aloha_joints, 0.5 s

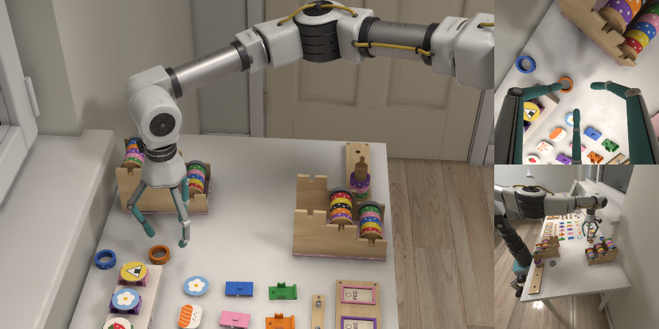R joints 80 48 -85 64 -96 82 20, 641 -341 65, -1 0 -100, -100 8 1, 66, tips 0 -40 199, 34 20 199, -34 20 200. Torso joints 326. Base. Camera 629 727 1115, -10 -76 -64, -99 15 -2
[1.392, 0.834, -1.485, 1.113, -1.679, 1.430, 0.356, 0.38, 0.000, -0.040, 0.199, 0.034, 0.020, 0.199, -0.034, 0.020, 0.200, 0.326, 0.000, 0.000, 0.000]

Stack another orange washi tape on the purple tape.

[1.350, 0.724, -1.482, 0.920, -1.683, 1.369, 0.275, 0.38, 0.000, -0.039, 0.199, 0.034, 0.020, 0.200, -0.034, 0.019, 0.200, 0.326, 0.000, 0.000, 0.000]
